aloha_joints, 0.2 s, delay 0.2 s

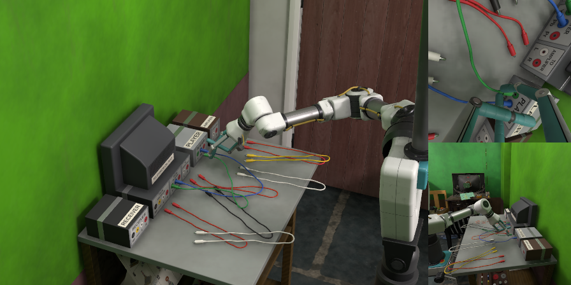R joints 61 55 -67 107 41 -67 55, 729 -292 51, 58 0 -81, 81 0 58, 34, tips 0 53 154, 8 3 199, -7 4 199. Torso joints 292. Base. Camera -83 1517 1454, 34 -76 -56, -92 -40 -1
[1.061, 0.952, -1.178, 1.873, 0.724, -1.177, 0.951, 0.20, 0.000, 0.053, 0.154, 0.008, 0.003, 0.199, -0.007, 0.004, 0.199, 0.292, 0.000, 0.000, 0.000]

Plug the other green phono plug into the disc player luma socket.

[1.052, 0.949, -1.180, 1.856, 0.715, -1.162, 0.946, 0.11, 0.000, 0.053, 0.154, -0.003, 0.000, 0.195, 0.004, 0.002, 0.195, 0.292, 0.000, 0.000, 0.000]
